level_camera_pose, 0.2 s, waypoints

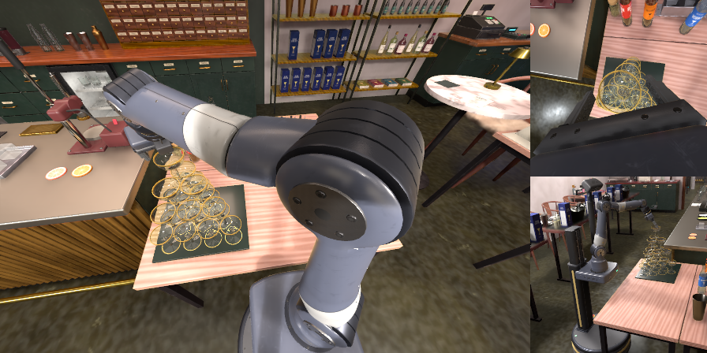R -274 326 396, -29 85 44, 84 0 54, 94. Base. Head -7 48. Camera 777, 0 74 67, 100 0 0
R432582349471585544584500554094 B500500500 E500500

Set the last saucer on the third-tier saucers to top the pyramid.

R438574351474585546587500549110
